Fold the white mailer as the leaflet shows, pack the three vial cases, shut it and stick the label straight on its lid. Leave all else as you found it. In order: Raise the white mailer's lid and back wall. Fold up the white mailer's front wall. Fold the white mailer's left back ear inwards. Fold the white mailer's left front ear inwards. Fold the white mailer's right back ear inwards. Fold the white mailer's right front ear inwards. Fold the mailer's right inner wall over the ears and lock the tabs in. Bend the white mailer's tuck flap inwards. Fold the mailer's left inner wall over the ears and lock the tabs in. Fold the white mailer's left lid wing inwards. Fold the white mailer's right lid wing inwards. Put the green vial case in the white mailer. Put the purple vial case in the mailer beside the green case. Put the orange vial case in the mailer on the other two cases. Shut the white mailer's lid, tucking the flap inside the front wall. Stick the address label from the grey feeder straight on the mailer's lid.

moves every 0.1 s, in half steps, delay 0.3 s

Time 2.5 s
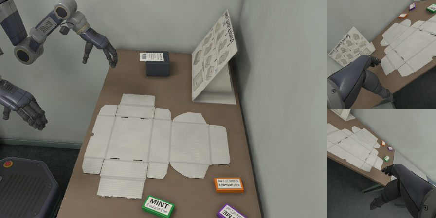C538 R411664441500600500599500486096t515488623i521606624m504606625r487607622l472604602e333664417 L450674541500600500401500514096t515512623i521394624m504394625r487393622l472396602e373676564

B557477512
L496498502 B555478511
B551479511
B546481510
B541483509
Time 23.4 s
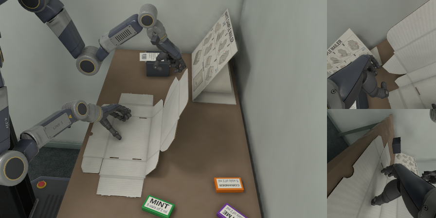C538 R469715495563577495513496599088t527499626i524602626m504602625r487603622l472602604e403670401 L513672538485599499401485496029t516483607i516423607m506456575r490460566l479461560e438669542

R511468421502498526500t484492500 L408522504500508496500
R517470421500498526500t484494499 L408526498500508498500
R517474425500496526500 L413528493500508498500
R514478435499498522500 L435530480500508500500
R511480443499498518500t498500500 L456530467500508500500
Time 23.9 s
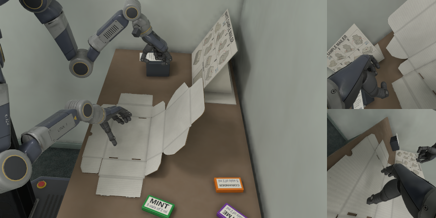C538 R470707477548588497511497599094t522493625i521602625m504602625r487603622l472602604e418645380 L494675543489599500401489503029t516483607i516423607m506456575r490460566l479461560e419678543

R509484449501498516500e538384494 L465528458500508500500
R508490467501500510500 L467534446500510500500
R501496490 L466542432500514500500
L463544424500514500500
L463544424500514500500
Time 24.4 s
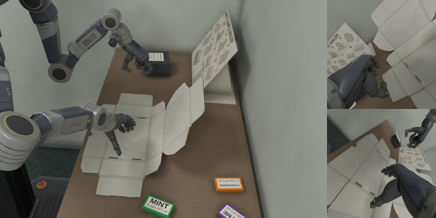C538 R474701461532595498509499600096t515491624i521602625m504602625r487603622l472602604e429614375 L480683535490599501401490511029t516483607i516423607m506456575r490460566l479461560e401681543

L463544426498514500500
L466542430498512500500
L477528455500508500500
L491510485
L498500500
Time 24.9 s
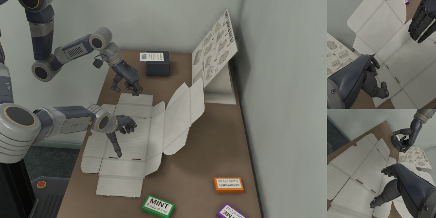C538 R474701460531595498509499600096t515491624i521602625m504602625r487603622l472602604e429613375 L470695514490599503403490524029t516483607i516423607m506456575r490460566l479461560e388681545

hold
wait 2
L498498502
R496500502 L496496502
hold
hold
